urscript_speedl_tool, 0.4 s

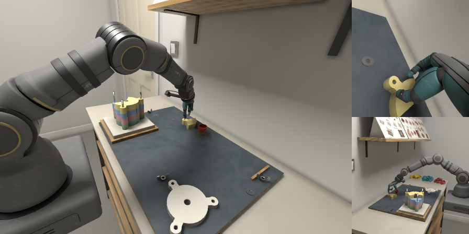R 76 341 716, 0 100 -1, 45 1 89, 21, tips 13 16 104, 12 63 106, 5 37 62. Base. Camera 409, 2 45 90, 100 -5 0

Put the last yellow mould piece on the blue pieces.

speedl(in_tool([0.001, 0.001, 0.018, 0.00, 0.00, 0.00]), a=5)
rq_move(189)
set_thumb([0.000, 0.000, 0.000])
set_index([0.000, 0.000, 0.000])
set_middle([0.000, 0.000, 0.000])
set_base([0.000, 0.000, 0.000])
